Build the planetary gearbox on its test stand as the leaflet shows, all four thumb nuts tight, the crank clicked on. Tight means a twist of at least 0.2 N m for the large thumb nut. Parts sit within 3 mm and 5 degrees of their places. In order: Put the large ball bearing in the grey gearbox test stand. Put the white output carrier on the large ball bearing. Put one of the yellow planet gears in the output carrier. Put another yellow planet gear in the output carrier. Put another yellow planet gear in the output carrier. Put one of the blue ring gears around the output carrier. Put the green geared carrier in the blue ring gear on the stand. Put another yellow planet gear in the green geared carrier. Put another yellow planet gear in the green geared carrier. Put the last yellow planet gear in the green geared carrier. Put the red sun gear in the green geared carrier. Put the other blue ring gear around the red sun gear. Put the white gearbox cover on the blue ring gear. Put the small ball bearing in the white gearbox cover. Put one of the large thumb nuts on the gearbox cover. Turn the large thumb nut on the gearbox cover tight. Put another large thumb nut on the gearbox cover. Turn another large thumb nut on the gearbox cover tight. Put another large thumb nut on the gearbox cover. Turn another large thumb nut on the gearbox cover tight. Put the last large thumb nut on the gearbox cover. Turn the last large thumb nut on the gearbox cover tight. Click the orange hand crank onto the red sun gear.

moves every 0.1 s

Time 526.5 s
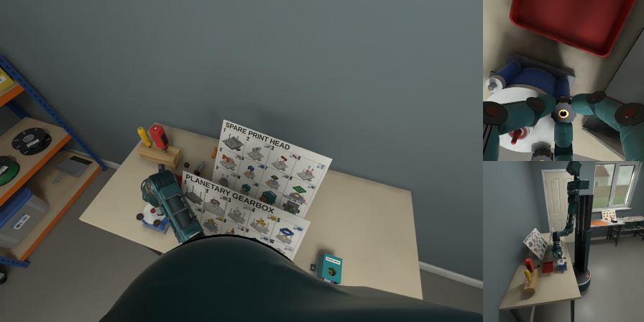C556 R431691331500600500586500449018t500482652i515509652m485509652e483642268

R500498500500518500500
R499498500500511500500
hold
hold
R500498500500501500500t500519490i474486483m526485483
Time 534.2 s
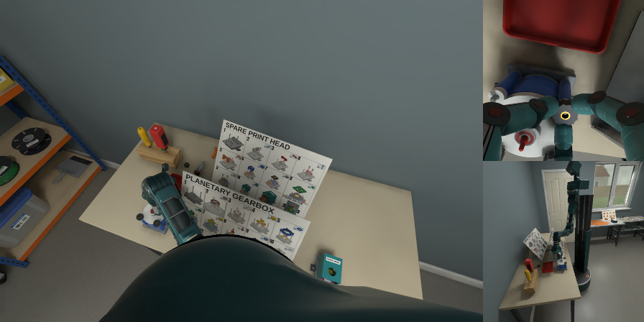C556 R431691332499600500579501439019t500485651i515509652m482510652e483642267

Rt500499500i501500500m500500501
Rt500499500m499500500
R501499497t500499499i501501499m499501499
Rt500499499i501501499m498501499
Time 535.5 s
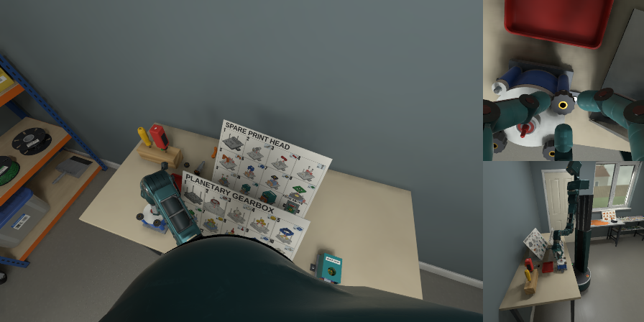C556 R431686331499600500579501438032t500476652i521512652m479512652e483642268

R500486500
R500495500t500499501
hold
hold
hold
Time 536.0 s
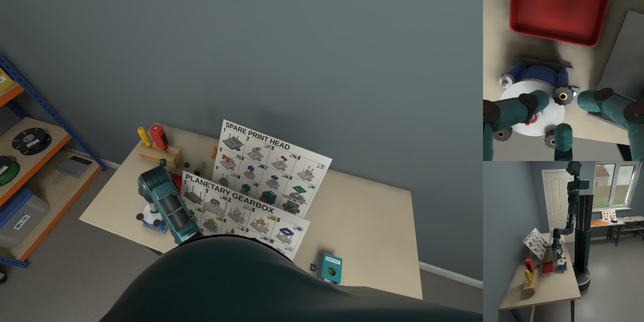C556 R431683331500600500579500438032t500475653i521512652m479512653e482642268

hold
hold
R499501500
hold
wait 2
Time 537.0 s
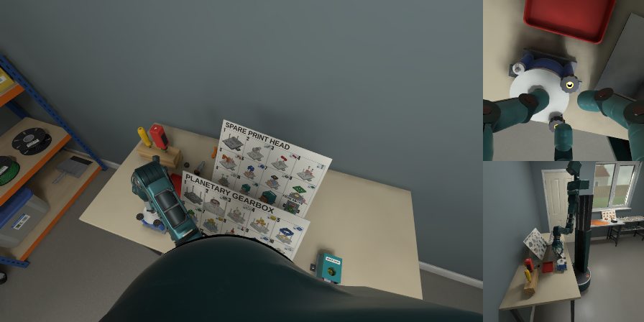C556 R429675329499600500584501446032t500475653i521512652m479512653e481641270

R499463481501485501500
R502463479500484501500
R504466479500485501500
R503471482500487502500
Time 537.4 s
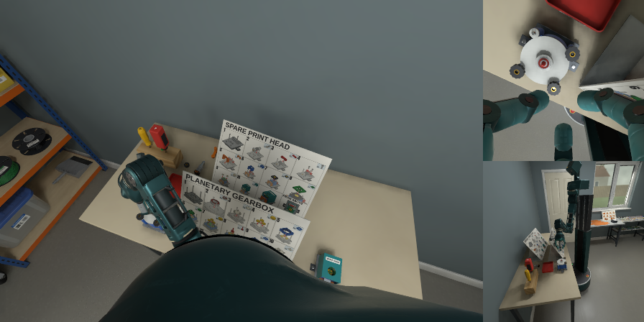C556 R429660321497600502594503466032t500475653i521512652m479512653e480641271

R502478487500490501500
R502485491500493501500
R501493495
hold
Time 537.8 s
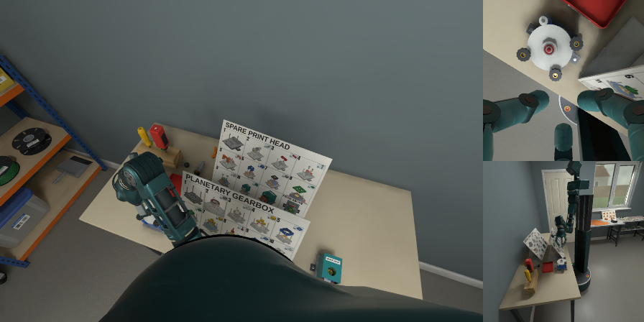C556 R430655318496600502596505474032t500475653i521512652m479512653e480640271

R500500500
hold
B499500501
B495500508
B487500521
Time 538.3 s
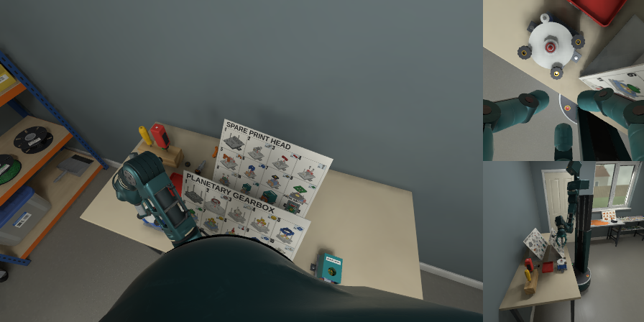C556 R430655317496600502596505474032t500475653i521512652m479512653e480640271

R500499498 B477499538
B468498552
R499498494 B461498562
B456497568
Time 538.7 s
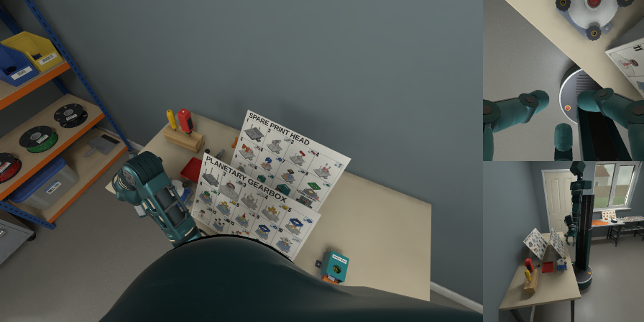C556 R430655317496600502596505473032t500475653i521512652m479512653e480640271

B453497574
B453497574
B455497569
B460498563
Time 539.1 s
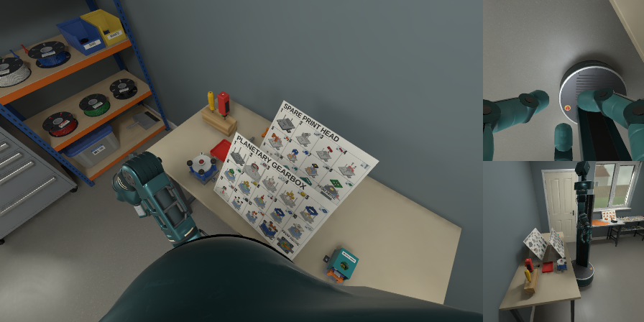C556 R429655318496600502596505474032t500475653i521512652m479512653e480640275

B466498553
B475499540
B484499525
R501501504
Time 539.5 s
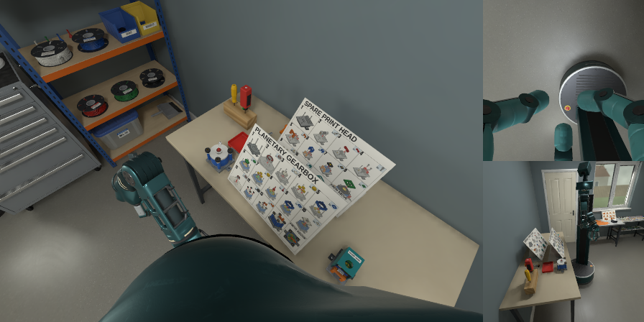C555 R429655318496600502596505474032t500475653i521512652m479512653e479640273

R501501505
hold
hold
hold
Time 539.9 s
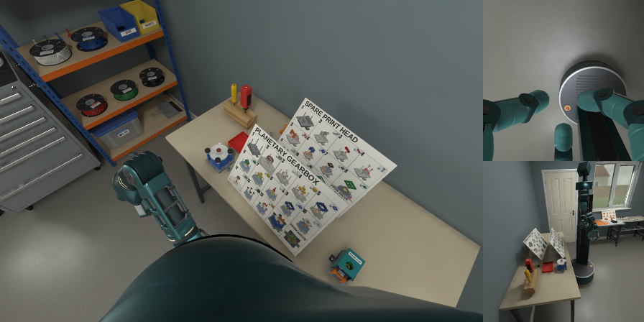C556 R430655318496600502596505473032t500475653i521512652m479512653e480640271

hold
hold
hold
hold
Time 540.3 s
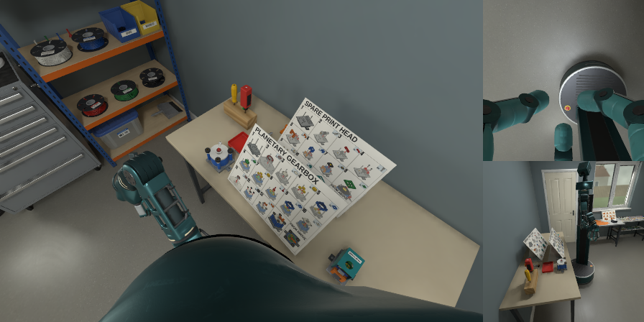C556 R430655318496600502596505473032t500475653i521512652m479512653e479640272

B501500500
B505500503
B513500508
B523500515
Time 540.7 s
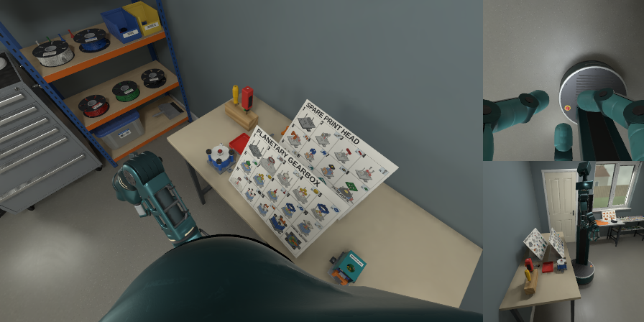C555 R430654318496600502596505474032t500475653i521512652m479512653e479640273

B533501521
B542501528
B549502531
B556502534
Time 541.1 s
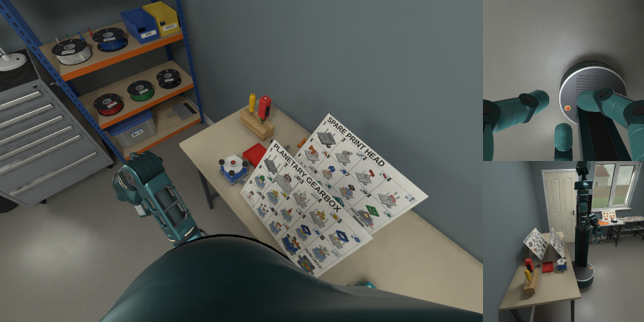C556 R430655318496600502596505473032t500475653i521512652m479512653e479640271

R499500500 B561502536
B566503538
B569503541
R499501501 B572503541
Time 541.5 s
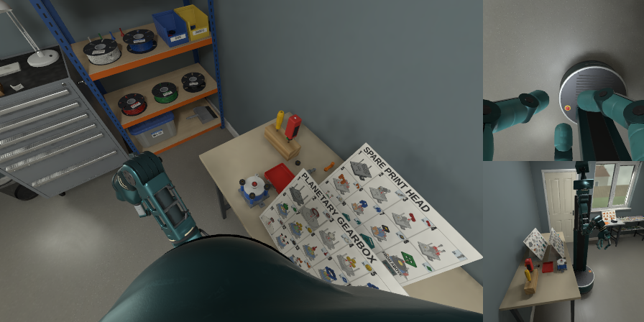C556 R429655318496600502596505473032t500475653i521512652m479512653e481640269

B572503541
B572503542
B570503540
B566503537
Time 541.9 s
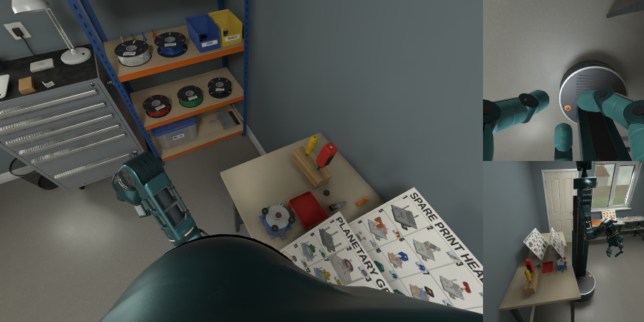C556 R429655318496600502596505473032t500475653i521512652m479512653e479640271

B562503535
B557502531
B550502527
B543501523
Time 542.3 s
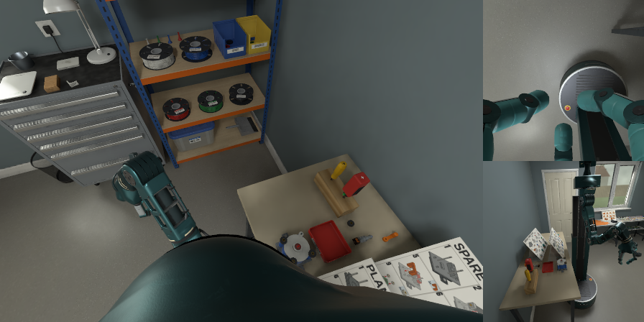C556 R430655317496600502596505473032t500475653i521512652m479512653e481640268

B534501519
R501499498 B525501514
B516501509
hold
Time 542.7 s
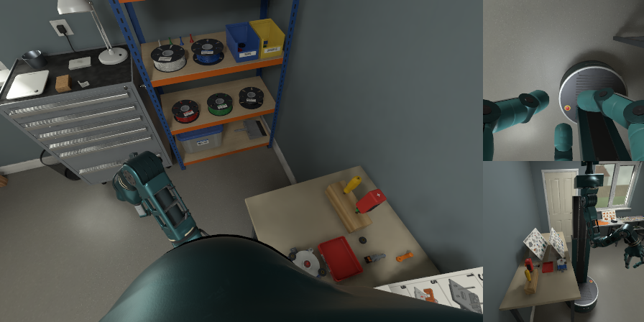C556 R430655318496600502596504473032t500475653i521512652m479512653e480640270

hold
hold
hold
hold
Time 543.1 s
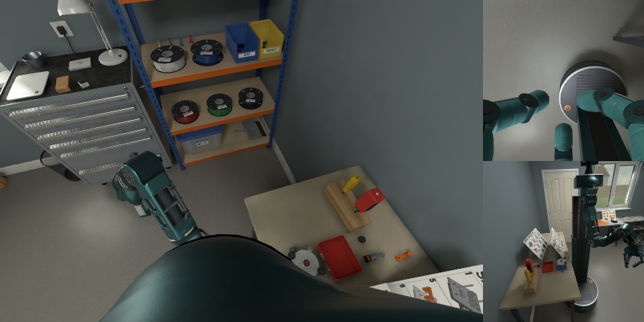C556 R430655318496600502596505474032t500475653i521512652m479512653e479640272

hold
hold
hold
hold
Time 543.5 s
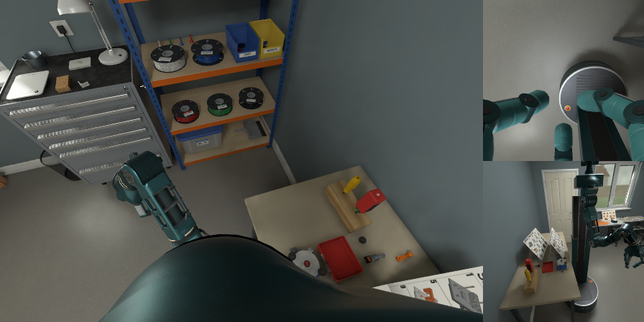C556 R430655318496600502596505473032t500475653i521512652m479512653e480640271

R509502500500502500500 B500500500
R518505502499505500500
R530507503499509500500
R539509502498511500500
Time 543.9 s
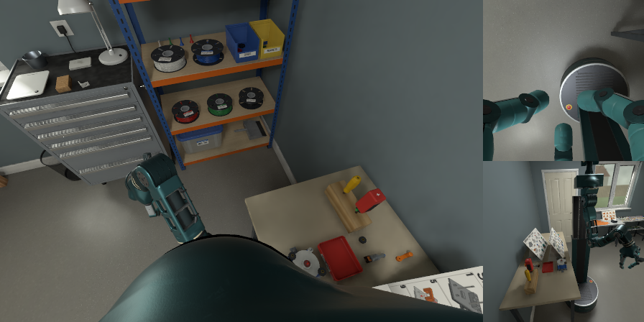C556 R437657319496600501594505467032t500475653i521512652m479512653e484642269

R548510501498513499500
R552511501498515499500
R553511501499516499500
R553511500499516499500
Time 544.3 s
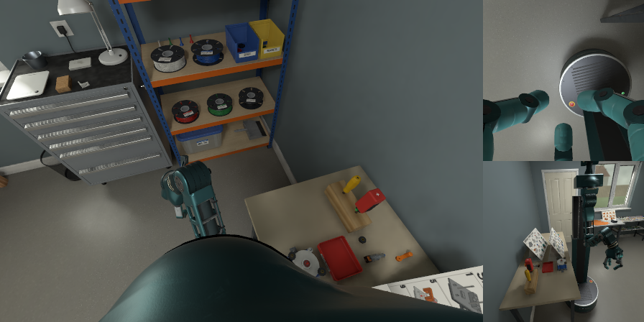C556 R457661319496600500585503448032t500475653i521512652m479512653e493645262

R553511500498516499500
R554511499498516498500
R554511498499516498500
R554511497499517498500
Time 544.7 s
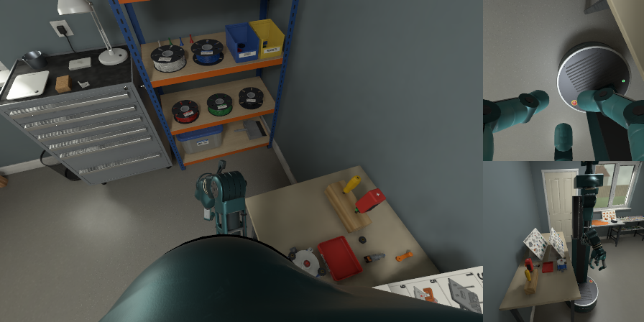C556 R480666319496600498571501429032t500475653i521512652m479512653e499647254

R554510496499517498500
R554510496499517498500
R554509496499517498500
R554509496499517498500
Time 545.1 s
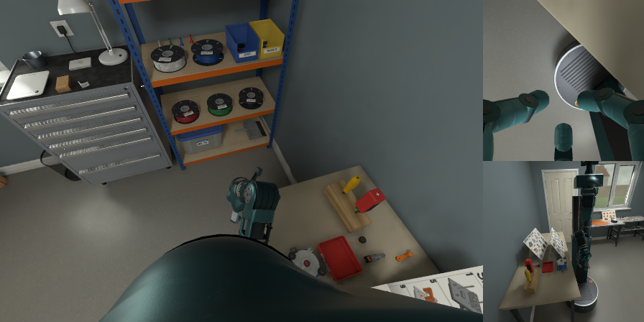C556 R506670317497600497548499412032t500475653i521512652m479512653e501647249

R554509494500517498500
R554510492500516498500
R553510491499516499500
R554509492499517499500
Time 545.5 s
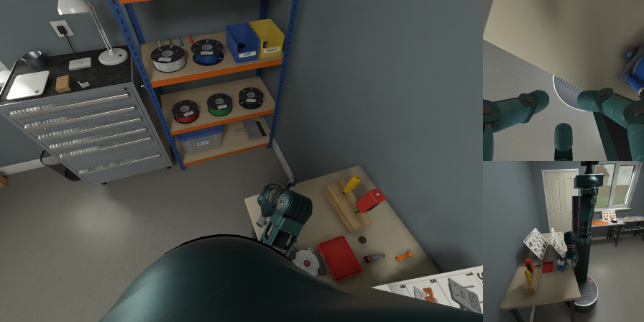C556 R528674313497600497526498403032t500475653i521512652m479512653e502647249

R554508492500517498500
R554508490500516498500
R554508489500516498500
R554508488500516498500
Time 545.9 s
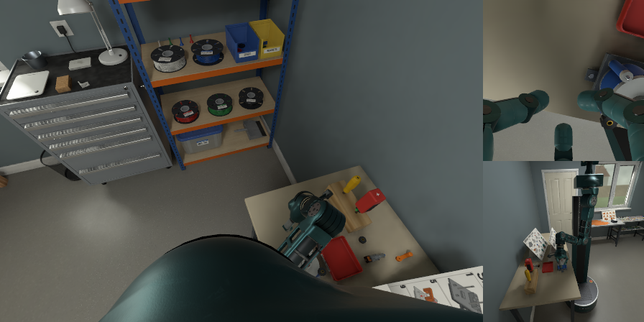C556 R550678309497600498502498400032t500475653i521512652m479512653e507646252

R553508488500516499500
R553508487501516499500
R554508487501516499500
R553508486501516499500
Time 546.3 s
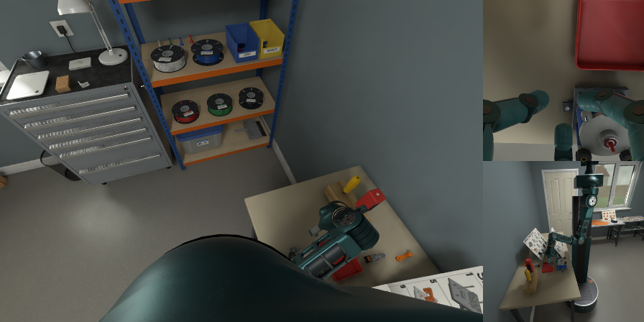C556 R570681304497600500482499402032t500475653i521512652m479512653e516645254

R553508487501516499500
R553509487501516499500
R553509490501516499500
R553510494501516499500
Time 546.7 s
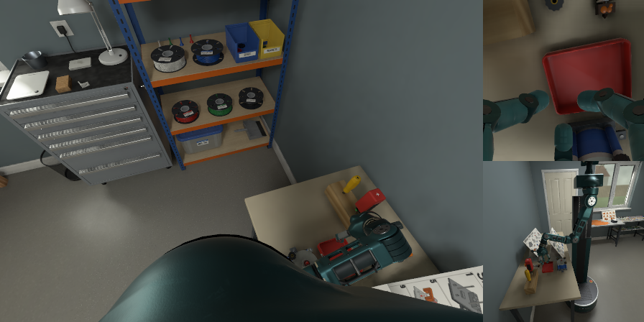C556 R595685299497600502456501410032t500475653i521512652m479512653e528641257

R552513503501516499500
R549516511501516499500
R543521517500516499500
R534525518500514498500
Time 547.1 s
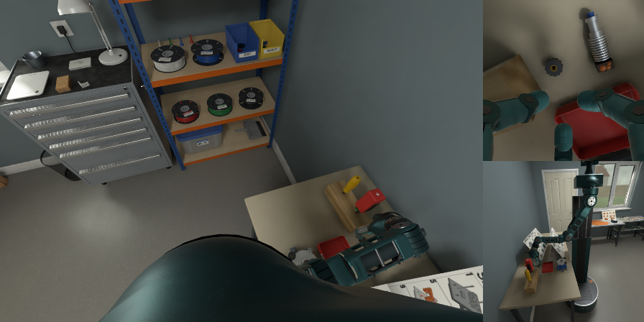C556 R614693303497600503437501422032t500475653i521512652m479512653e542634262

R519524513500509498500
R506520507
R500511503
R499504501500500499500
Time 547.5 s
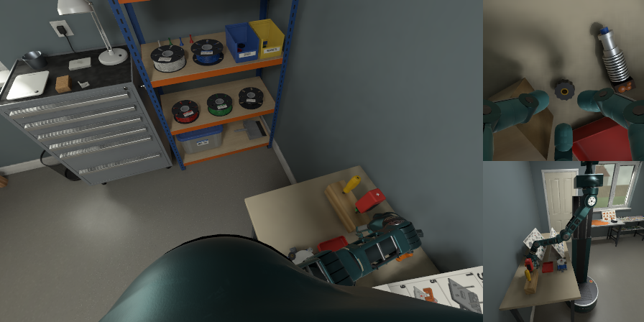C556 R618700306499600504433502426032t500475653i521512652m479512653e547630265

hold
hold
R501509500
R501518499
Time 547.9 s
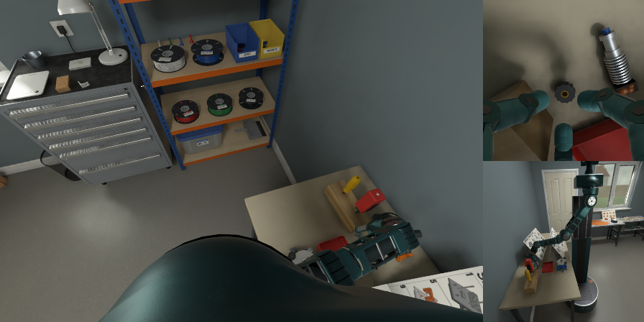C556 R618701306499600503433502426032t500475653i521512652m479512653e547629265

R501521499
R500519499
R500514499
R500510500
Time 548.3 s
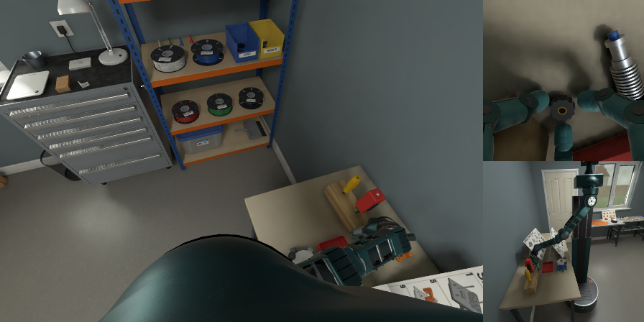C556 R618710305499600503433502426032t500475653i521512652m479512653e550627266

hold
hold
hold
Rt500504499i498499500m504498499
Rt500506499i496498500m505497499
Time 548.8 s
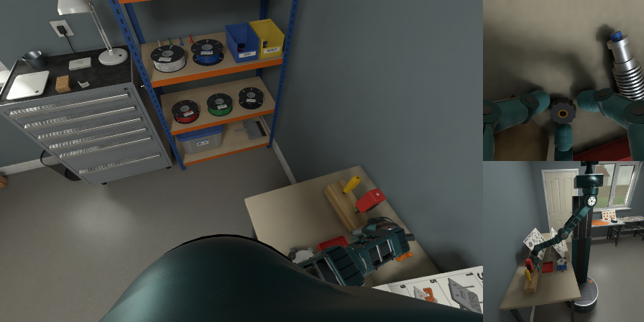C556 R618710305499600503433502426029t500477652i520512652m480511653e551626267

Rt500506500m505497500
Rt500504500i496498500m504497500
Ri496498500m501500500
Rt500502499i497498499m503498498
Rt500507497i491495496m510494495
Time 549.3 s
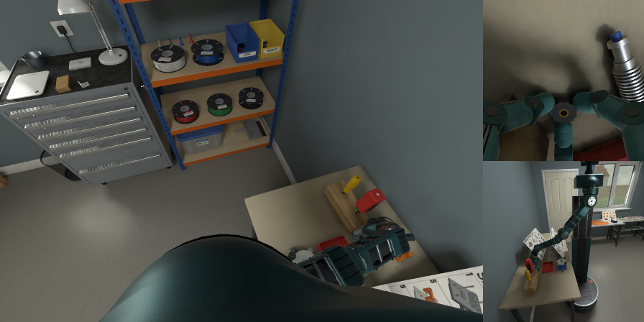C556 R618710305499600503433502426023t500481653i517510653m483510653e551626267

Rt500510495i489493493m513492493
Rm512493494
Rt500509496i489494494
hold
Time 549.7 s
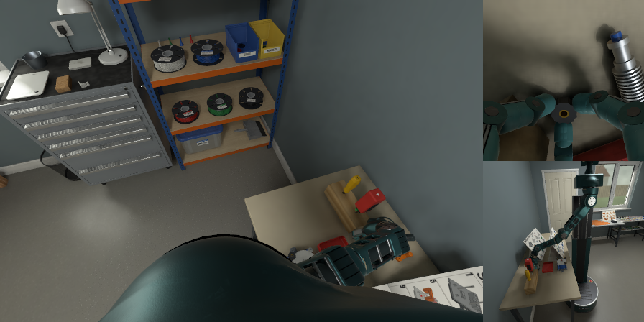C556 R618710305499600503433502426020t500482652i516509652m484509652e551626267

R500500500
hold
R500498500
R500489500
R500479500
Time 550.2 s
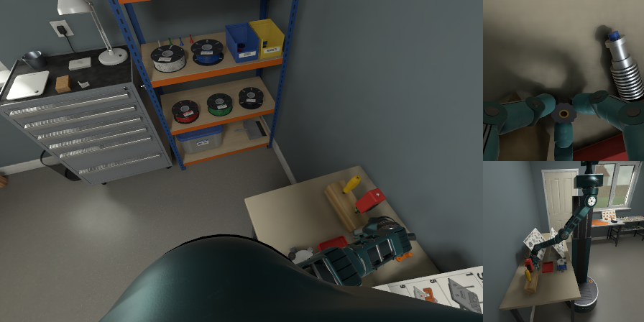C556 R618707305499600503433502426020t500482652i516509652m484509652e550627266

R498470497499498500500
R494467493499495500500m512493494
R487468486498489500500t500510496i487493494m514492493
R479471482497484500500t500512495i486492493m515491492
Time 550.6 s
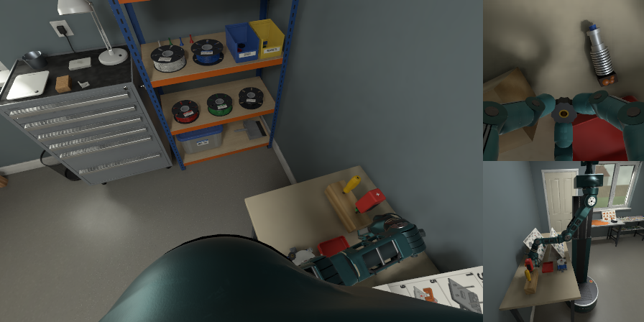C556 R614694301500600501441501419020t500482652i516509652m485509652e544632263

R473476485498482500500i485491492m516490491
R469482491499482501500t500512494
R466486495500481501500
R465487497500480501500
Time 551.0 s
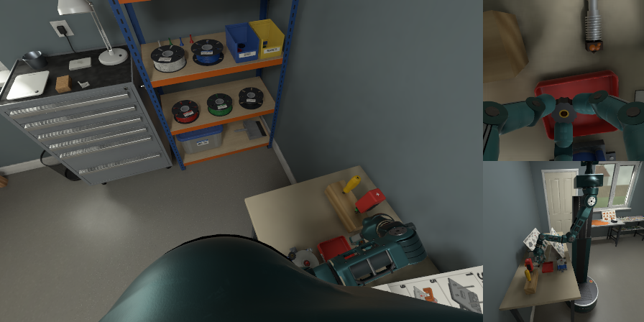C556 R601686297500600500465500406020t500482652i516509652m485509652e535638258

R464487497500481501500
R464487497500481501500
R463488497500481501500
R463488497500480501500
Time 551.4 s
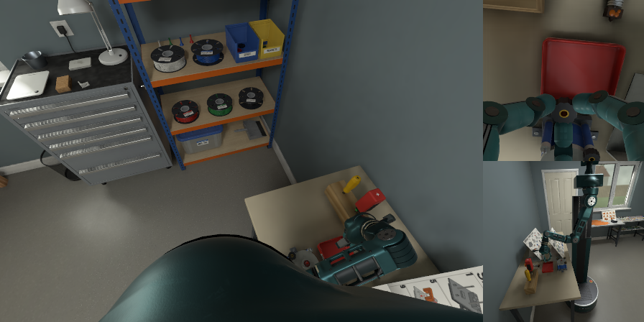C556 R586681296500600500491500400020t500482652i516509652m485509652e527642255

R463488497500480501500
R463489496500481501500
R464491496500481501500
R465494495500481501500
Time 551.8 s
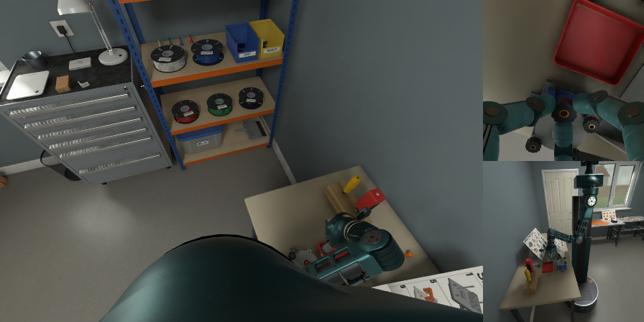C556 R571676294500600500519500402020t500482652i516509652m485509652e519644253

R468500495500482501500
R473506496500484501500
R483511498500489501500t500510496i487492494m513492493
R492513499500494500500t500508497i490494495m511493495
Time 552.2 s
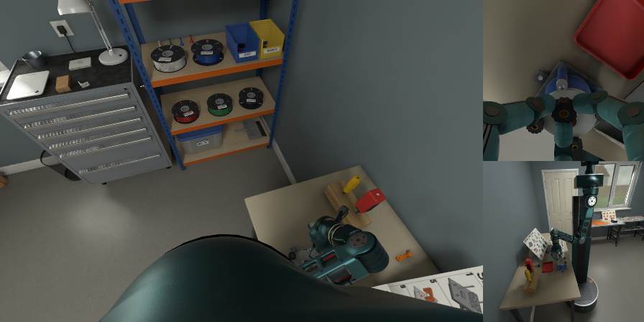C556 R562679292500600500537500407020t500482652i516509652m485509652e513646251

R498509500
R499504500500499501500
Rm511493494
R500500500500500500500
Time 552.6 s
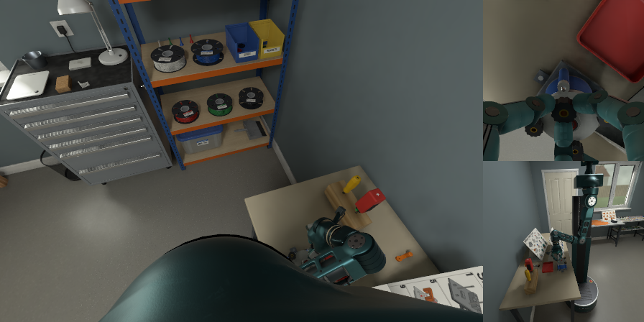C556 R561681292499600500539500408020t500482652i517510652m484509652e512646250

R500501500500500500500
R500505501500497501500
R500510501501494502500
R501512501501494503500
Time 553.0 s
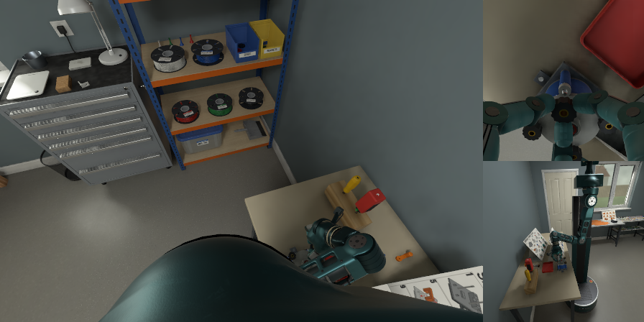C556 R561684292498600501544502410020t500482652i517510652m485509652e513646250

R501512501500495503500
R501511500500496501500
R500509500500498500500
R499506500
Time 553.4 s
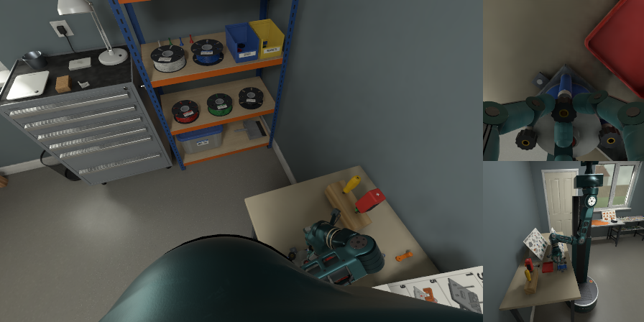C556 R561688293496600500548502412020t500482652i517510652m485509652e513646251

hold
hold
hold
R500501499
R500502499
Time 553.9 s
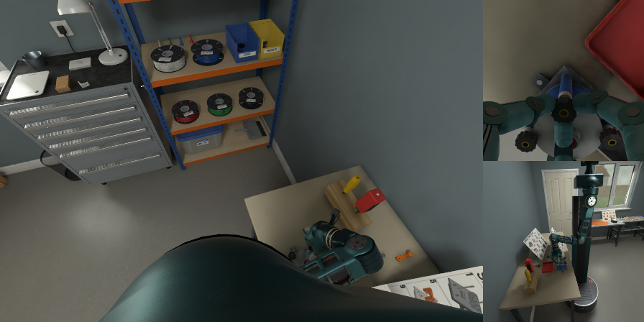C556 R561688293496600500548502412020t500482652i517510652m485509652e513646251

R500503499
R500503500
R500503500
R500503500501500500500
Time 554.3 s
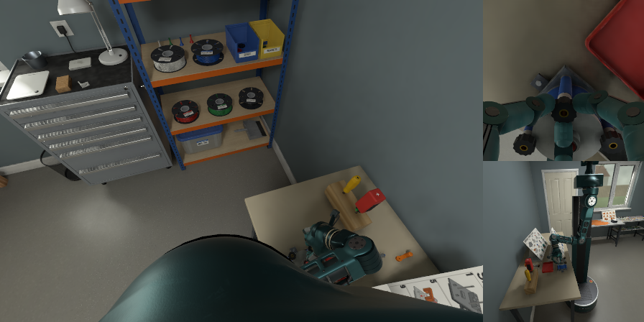C556 R561690292496600500548502412020t500482652i517510652m485509652e513646251

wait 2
Rt500509496i490493495m510493494
Ri490493495m510493495
Ri490493495m510493495
R499500500499500498500i490493495m510492495
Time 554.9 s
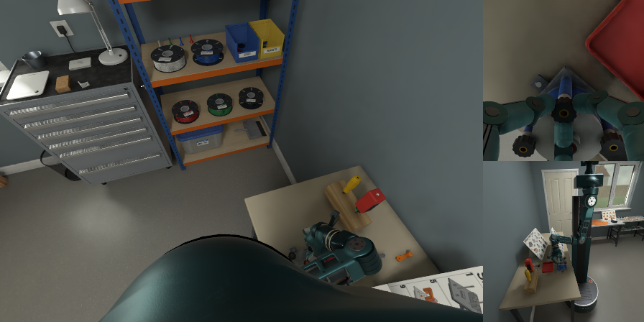C556 R561690292496600501548503412020t500482652i517510652m484509652e513646250

R499501500499503496500i490493495m510492494
R499501500499519497500i490493495m510492494
R499501500499536499500i489493495m511492494
R500501500499545499500t500511495i487492493m513491493
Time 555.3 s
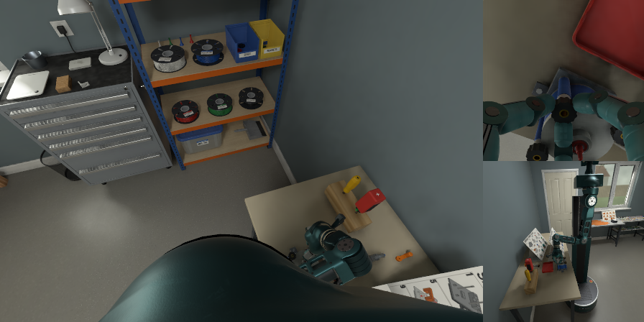C556 R561690293499600500524500403020t500482652i517510652m485509652e507647248

R500501500500547499500t500512494i486491492m514490492
R500501499500547499500t500513494i485490492m515490492
R500500499500544500500i485490492m515490492
R500500500501528500500i485491492m515490492
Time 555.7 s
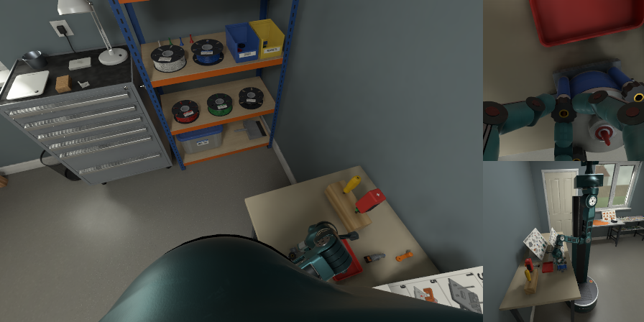C556 R562690292499600500454500411020t500482652i516509652m485509652e499647244

R500501500501511499500i486491492m515490492
Ri485490491m515490491
Rt500508497i490493495m510492495
R500500500499500500500t500507497i492494496m508494496
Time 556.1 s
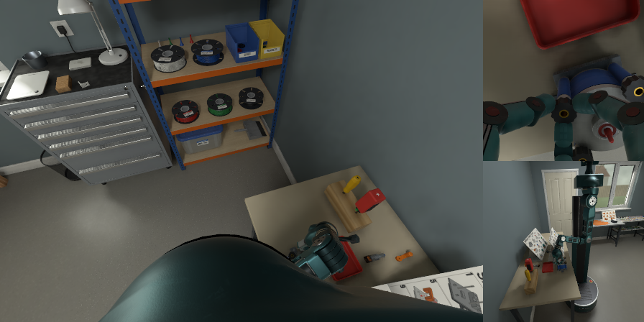C556 R562690293500600501450501413020t500482652i516509652m485509652e498647244

Rt500502499i497498499m503498499
R499501500t500500499i501500500m499500500
Rt500499500
Rt500498500i501501500m499501500
Rt500498500i502501500m498501500
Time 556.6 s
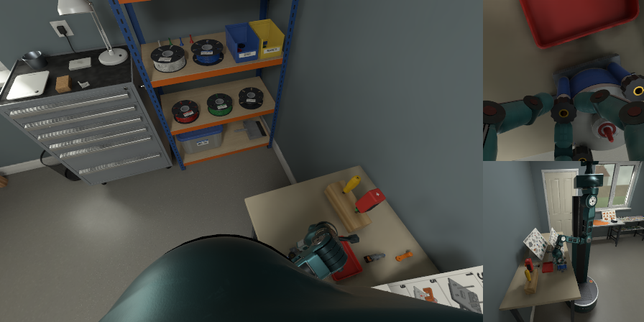C556 R561690293500600500450500413024t500480652i518510653m483510653e498647243

Rt500494500i505503500m494503500
Rt500488500i510506500m490506500
Rt500485500i513508500m486508500
Rt500483500i516509500m484509500
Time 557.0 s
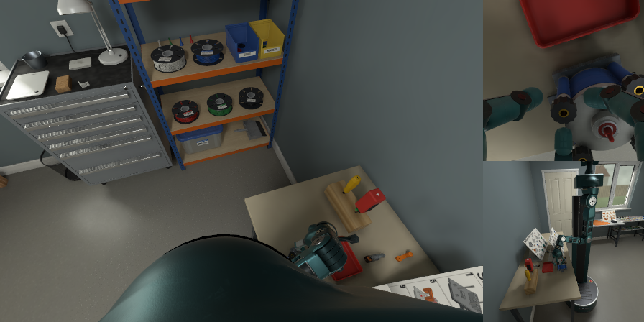C556 R561690293500600500450500413050t500466652i529517653m472516653e498647243

Rt500483500i516509500m484509500
Ri511506500
hold
hold
